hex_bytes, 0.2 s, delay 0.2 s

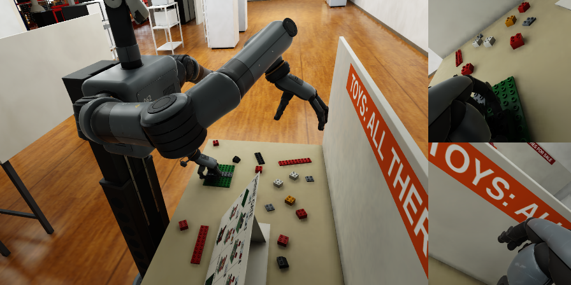R 204 367 652, 0 100 0, 93 0 -37, 96, tips 17 -13 122, 29 106 123, 6 107 125, -18 107 121. L -92 831 958, 1 100 -2, -100 1 -1, 15, tips 16 -25 108, 26 -66 109, 6 -45 63, -14 -43 57. Base. Camera 1606, -5 55 84, 100 9 0

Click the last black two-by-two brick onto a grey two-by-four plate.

8008008008008008000008008008008008008008008008008008008007F480381D800800800FE6800800800800800800800800800800800800800800800
